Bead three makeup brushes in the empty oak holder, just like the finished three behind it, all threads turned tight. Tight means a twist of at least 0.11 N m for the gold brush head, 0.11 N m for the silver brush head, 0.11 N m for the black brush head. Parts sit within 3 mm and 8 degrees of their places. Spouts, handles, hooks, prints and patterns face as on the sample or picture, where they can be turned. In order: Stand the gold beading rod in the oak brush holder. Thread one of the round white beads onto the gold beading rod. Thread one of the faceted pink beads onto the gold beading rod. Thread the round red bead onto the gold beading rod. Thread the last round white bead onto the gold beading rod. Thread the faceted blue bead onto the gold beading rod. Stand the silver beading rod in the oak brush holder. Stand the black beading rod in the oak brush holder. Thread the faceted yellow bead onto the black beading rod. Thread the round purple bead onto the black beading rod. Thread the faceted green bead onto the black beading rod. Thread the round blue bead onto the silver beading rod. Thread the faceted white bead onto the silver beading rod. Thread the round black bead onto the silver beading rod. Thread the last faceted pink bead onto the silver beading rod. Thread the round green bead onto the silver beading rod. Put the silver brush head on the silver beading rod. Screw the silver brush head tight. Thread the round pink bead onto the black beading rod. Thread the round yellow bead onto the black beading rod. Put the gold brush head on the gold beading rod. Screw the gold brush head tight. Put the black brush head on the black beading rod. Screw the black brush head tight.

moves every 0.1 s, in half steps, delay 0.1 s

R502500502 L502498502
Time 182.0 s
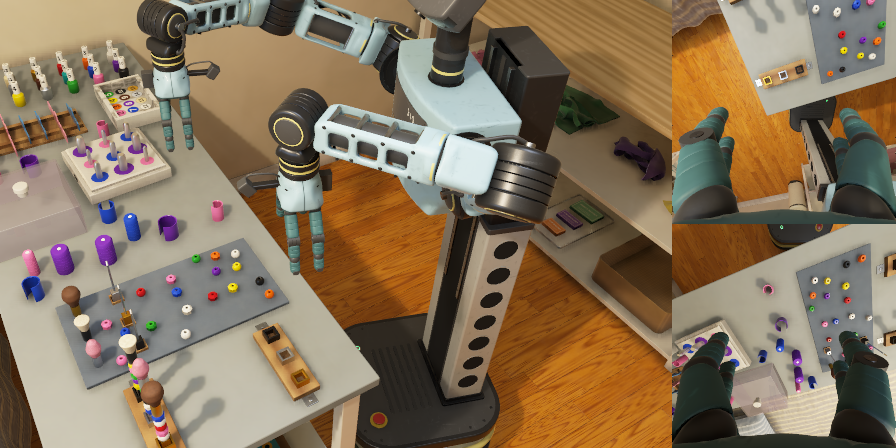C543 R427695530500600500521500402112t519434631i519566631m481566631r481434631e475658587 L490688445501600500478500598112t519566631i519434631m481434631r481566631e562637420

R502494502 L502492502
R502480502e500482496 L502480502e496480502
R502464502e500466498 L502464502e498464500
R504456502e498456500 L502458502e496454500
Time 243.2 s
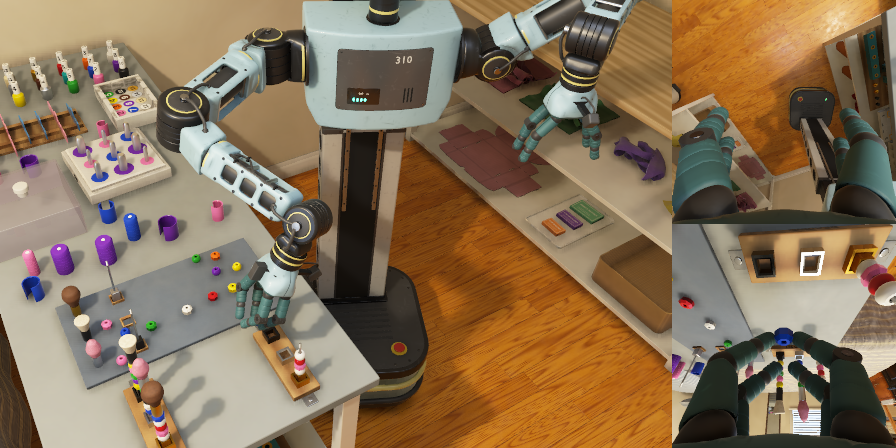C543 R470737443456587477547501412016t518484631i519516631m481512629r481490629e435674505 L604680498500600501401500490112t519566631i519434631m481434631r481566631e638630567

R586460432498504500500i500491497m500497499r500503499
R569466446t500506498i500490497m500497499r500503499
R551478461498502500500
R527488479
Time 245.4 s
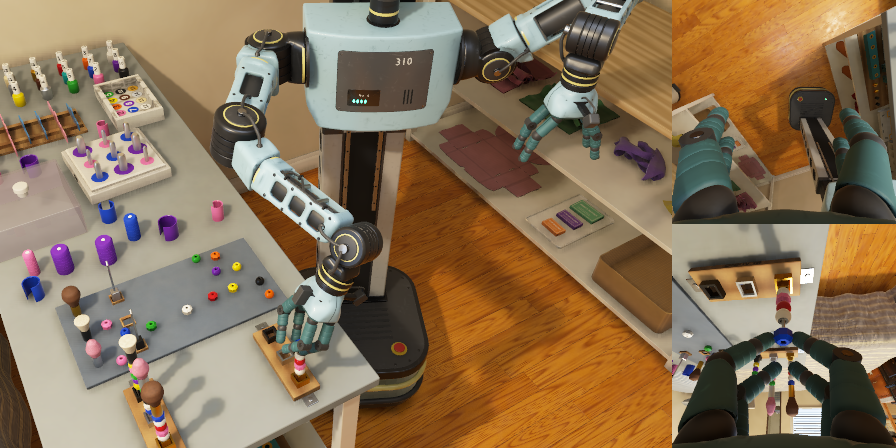C543 R487736429455586478545501411016t518483630i519515631m481512629r481490629e460676497 L605680498500600501401500490112t519566631i519434631m481434631r481566631e638631567

R498512502t500499500i500501500m500501500r500499500
R500504502t500496500i500503500m500504500r500496500
Rt500496500i500504500m500504500r500496500
Ri500504500m500504500r500495500
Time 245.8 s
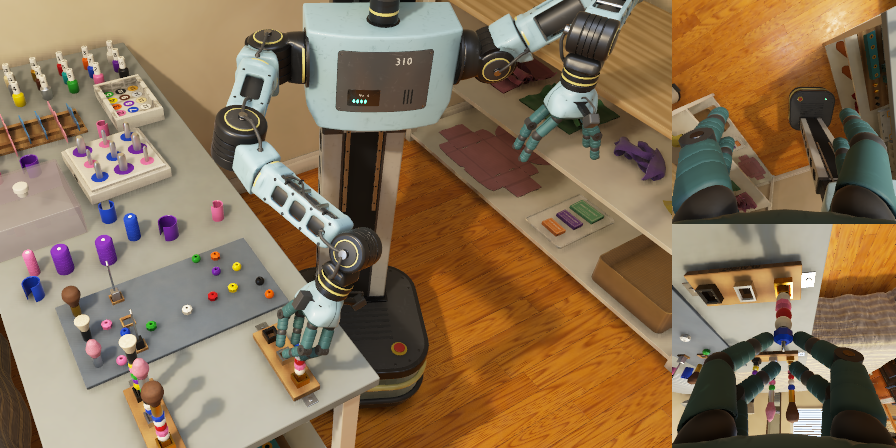C543 R487739429455586478545501411021t518481631i519518631m481514629r481488629e461677497 L605680498500600501401500490112t519566631i519434631m481434631r481566631e638631567

R498498502m500504501r500494501
Rm500504501r500494501
R500496504m500503501r500496501
R518488512m500502501r500497501
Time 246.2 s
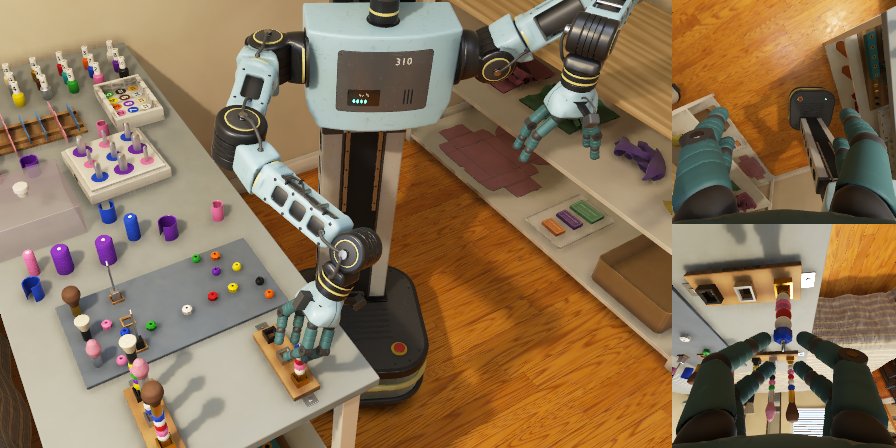C543 R487739429455586478545500411026t518479631i519521631m481519630r481481630e461677497 L605680498500600501401500490112t519566631i519434631m481434631r481566631e638631567

R531480525m500502501
R529474551498498502500
R506474572e456480507
R460486579498498502500e422480516 Le498492496
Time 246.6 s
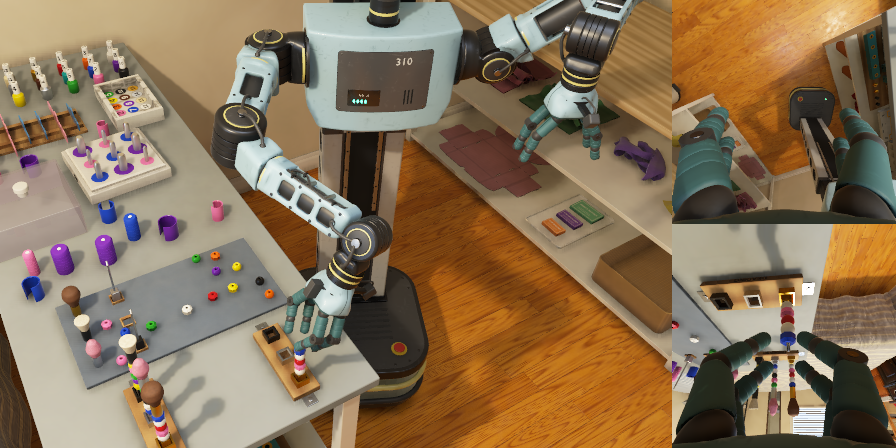C543 R492735434454586477546500411026t518479631i519521631m481521631r481480631e461676497 L605680498499600501401500490112t519566631i519434631m481434631r481566631e638631567

R420498574500498502500e399484527
R394512571
R386514569502498502500
R386516567
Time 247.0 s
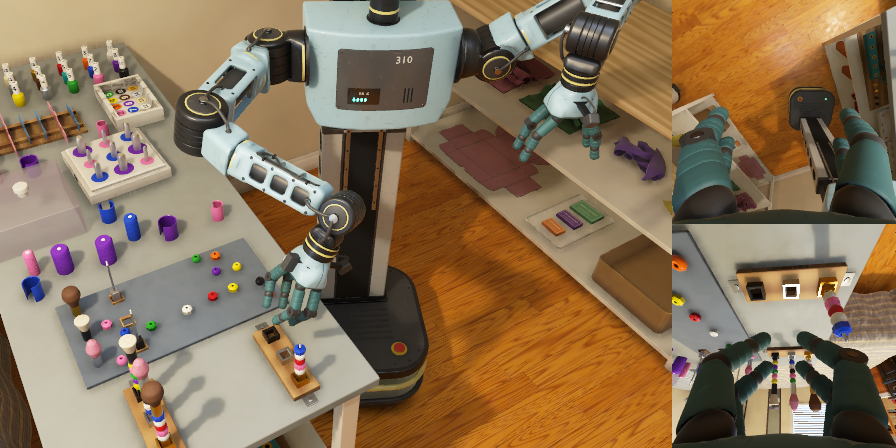C543 R479735447454585475547499412026t518479631i519521631m481521631r481480631e444673501 L604680498499600501400500490112t519566631i519434631m481434631r481566631e638630567

R388514567500500502500
R388514567500500504500
R388514569
R386516567e416502588
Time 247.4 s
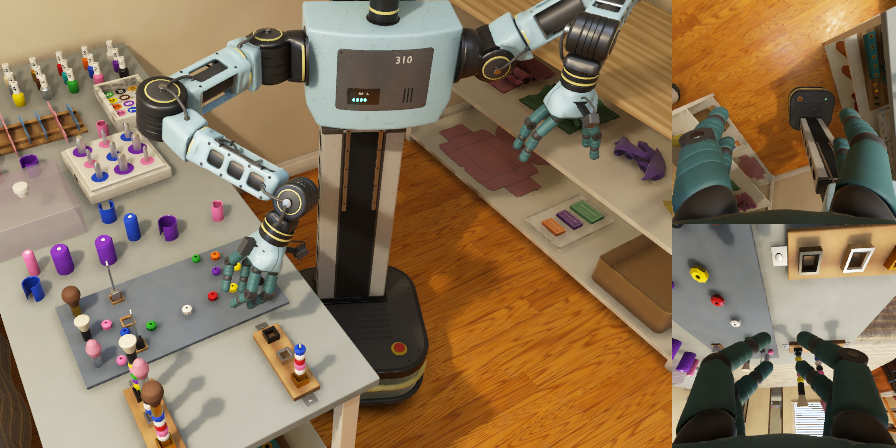C543 R459738459453584474548499412026t518479631i519521631m481521631r481480631e425674513 L604680498499600501401500490112t519566631i519434631m481434631r481566631e638630567

R388516567500498502500
R388516567
R390516569500498504500
R390514567
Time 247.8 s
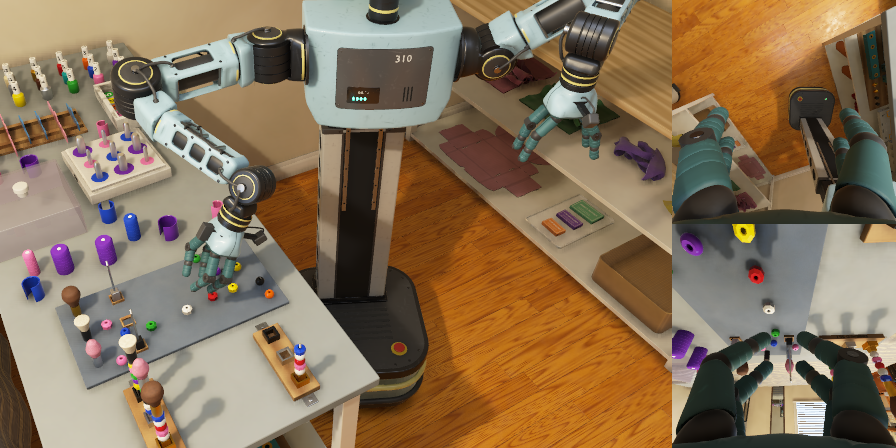C543 R439741471453584473549499413026t518479631i519521631m481521631r481480631e410675531 L604680498499600501401500490112t519566631i519434631m481434631r481566631e638629567

R390514565500498504500
R388520557e471512621
R387528545500498504500e485514608
R387538523
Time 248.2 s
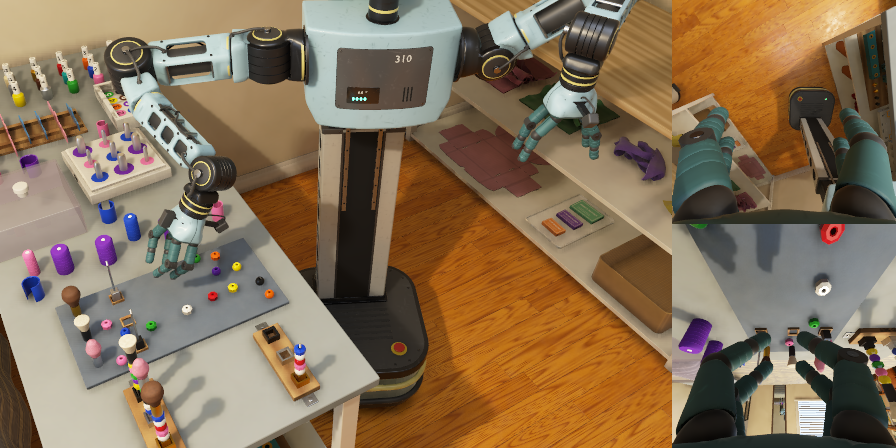C543 R419744481452583472550500414026t518479631i519521631m481521631r481480631e402677553 L604680498500600501401500490112t519566631i519434631m481434631r481566631e638629567

R392546503498498504500
R408548490
R430540482
R460524485
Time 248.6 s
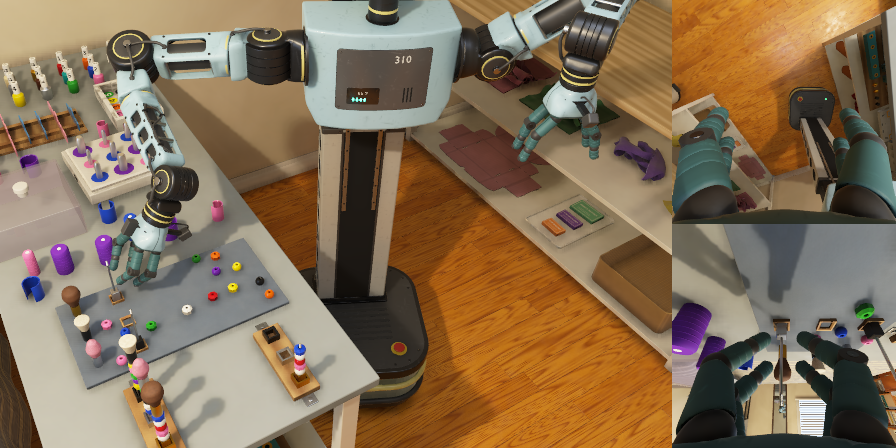C543 R400752482451582471551501414026t518479631i519521631m481521631r481480631e401678564 L604680498500600501401500490112t519566631i519434631m481434631r481566631e638630567

R484510492
hold
hold
hold
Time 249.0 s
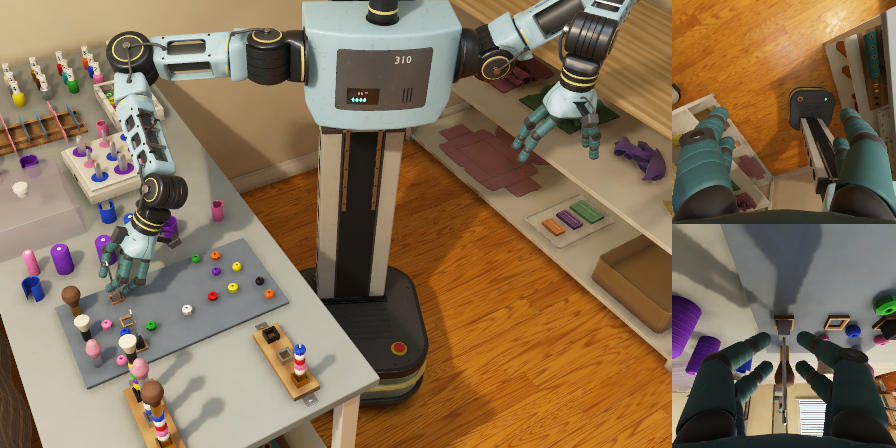C543 R396755480451582471551500414026t518479631i519521631m481521631r481480631e401678562 L604680498500600501401500490112t519566631i519434631m481434631r481566631e638630567

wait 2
R504498502
hold
R504498502
hold
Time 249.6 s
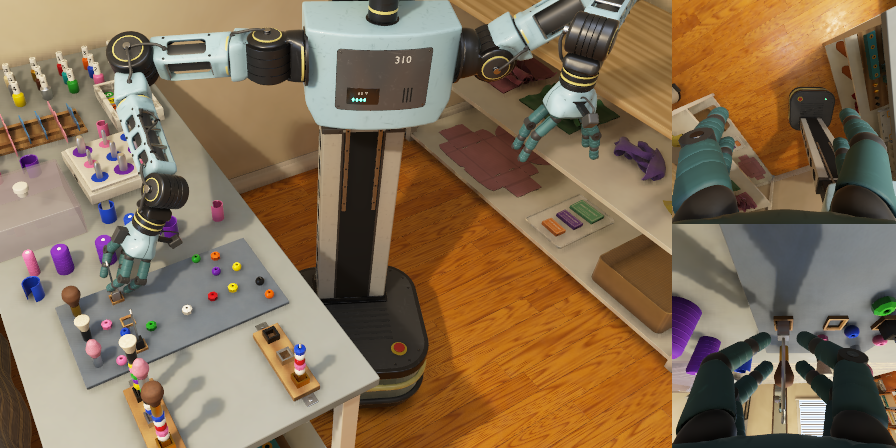C543 R397755480450582471551500414026t518479631i519521631m481521631r481480631e401678562 L604680498500600501401500490112t519566631i519434631m481434631r481566631e638630567

hold
R492506496
R482514490
R474518487
R476516487t500505500i500494500m500495500r500504500
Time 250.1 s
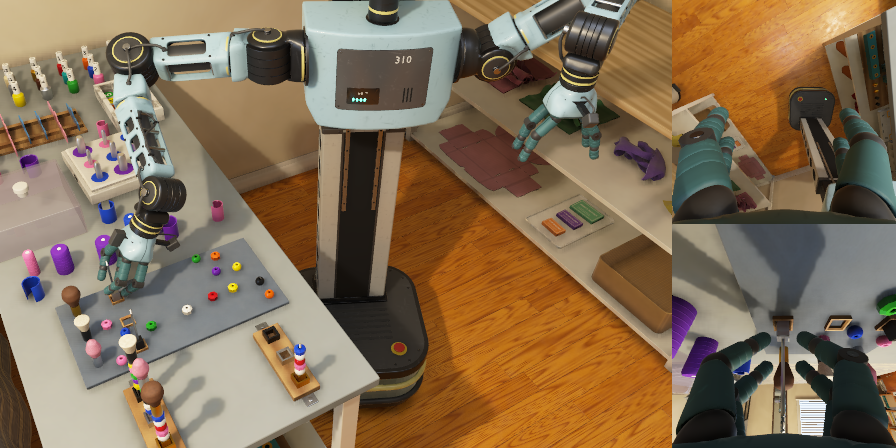C543 R395756479450582471551500414026t518479631i519521631m481521631r481480631e401678561 L604680498500600501401500490112t519566631i519434631m481434631r481566631e638630567

R484512492t500509500
Rt500504500i500494500m500495500r500504500
Rt500504500i500494500m500495500r500504500
Rt500503500m500495500r500504500
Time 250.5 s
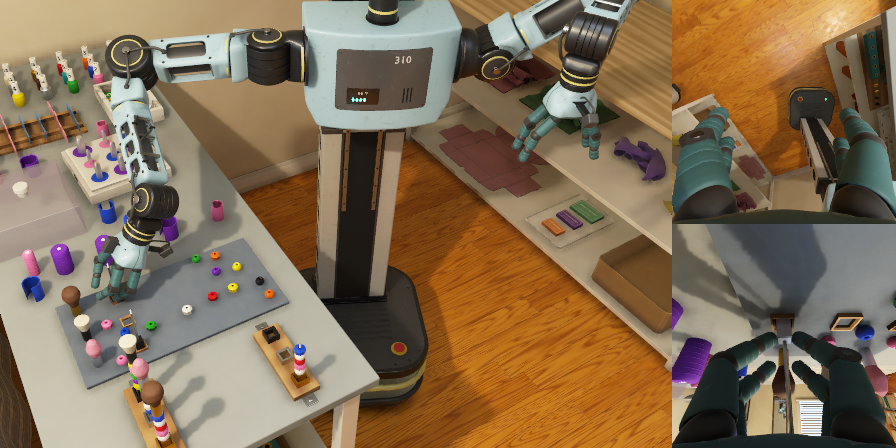C543 R392759477451582471551500414014t518485631i519515631m481516631r481483631e401678559 L604680498500600501401500490112t519566631i519434631m481434631r481566631e638630567

Rt500499500i500499499r500504500
R500500502t500502499i500495498m500497499r500503499
Rt500506497i500488495m500492496r500508496
R502496502500498500500t500511496i500484493m500487494r500512494
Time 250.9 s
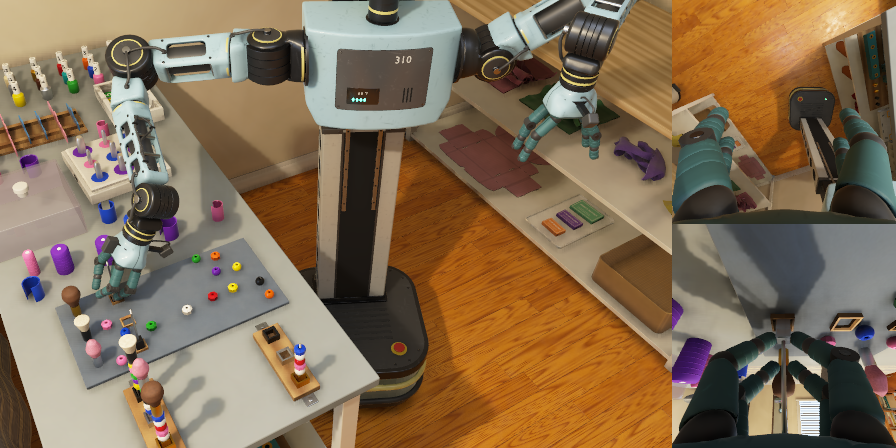C543 R392759477450582471551500414012t518485631i519513631m481511631r481488630e401678559 L604680498500600501401500490112t519566631i519434631m481434631r481566631e638630567

R504476500500490500500i500484493m500488494r500511495
R512460498500478500500t500511496i500484493m500492496
R536460487500468500500
R563474476500460500500
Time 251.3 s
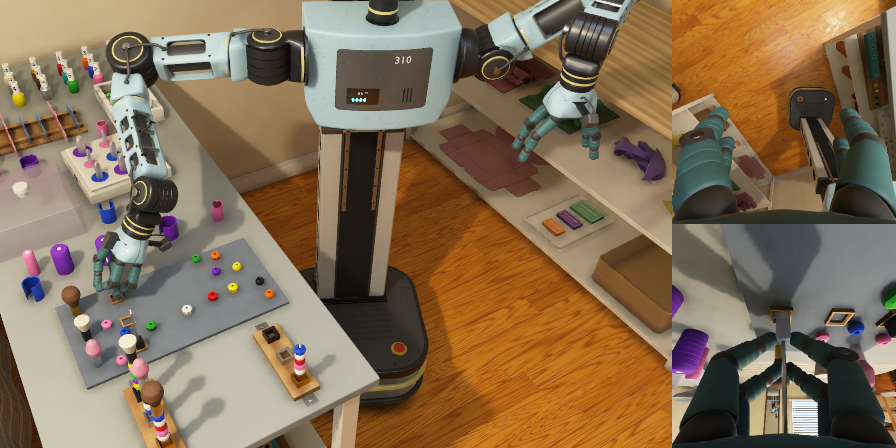C543 R394755477453582467558501419010t518487630i519513631m481505628r481493628e401678562 L604680498500600501401500490112t519566631i519434631m481434631r481566631e638630567

R585488466498456500500
R593496462498456500500
R597498461500456500500
R597496463500454500500
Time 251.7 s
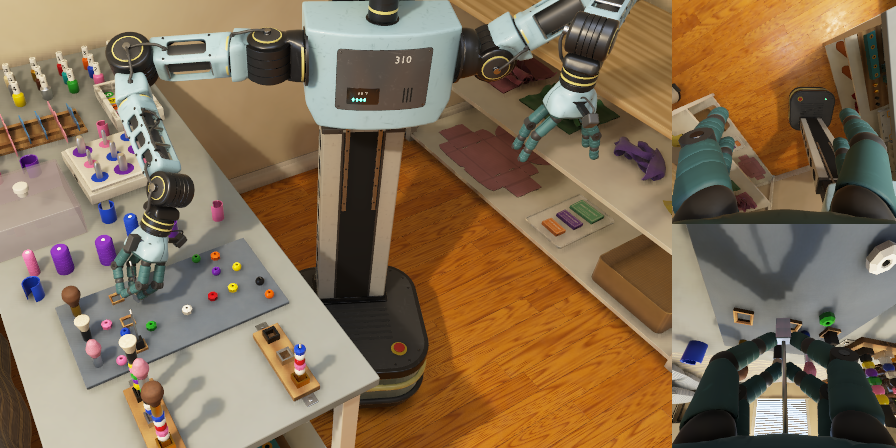C543 R408752470463582455578500437010t518487630i519513631m481505628r481493628e401677561 L604680498500600501401500490112t519566631i519434631m481434631r481566631e638630567

R595496463500454500500
R595496465500454500500
R597498465500456498500
R597496465500456498500
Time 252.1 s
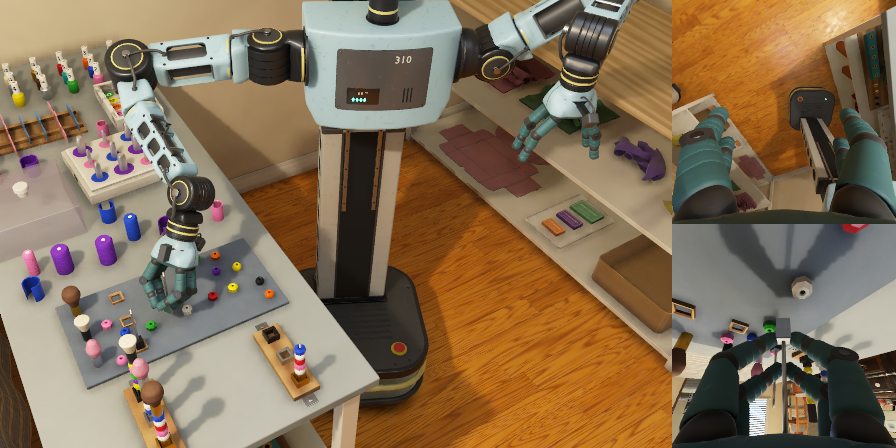C543 R426752463477582447592501461010t518487630i519513631m481505628r481493627e402678553 L604680498500600501401500490112t519566631i519434631m481434631r481566631e638630567

R597496463498454498500
R597496463498454500500e515496446 Le500500500
R597498465500454500500e518492442
R595496465500456500500
